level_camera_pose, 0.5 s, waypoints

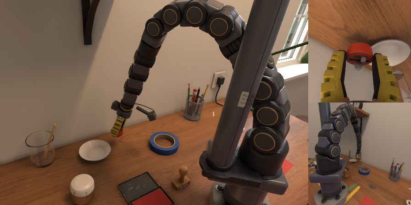R -81 471 636, -26 97 5, -26 -2 -97, 37. Camera 556, 5 49 87, 100 -10 0
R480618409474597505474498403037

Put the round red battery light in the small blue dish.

R463622396466594495512499401033
